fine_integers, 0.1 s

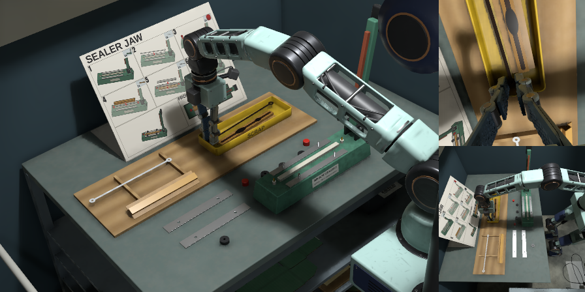R 702 55 43, 0 0 -100, -100 -8 0, 13. Base. Camera -523 875 1151, 65 -45 -61, -61 -79 -8
70177,5490,4297,-23023,21328,-53,1344,0,0,0

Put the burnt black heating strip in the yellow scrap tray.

70177,5489,3397,-23021,21324,-15,692,5,-5,0
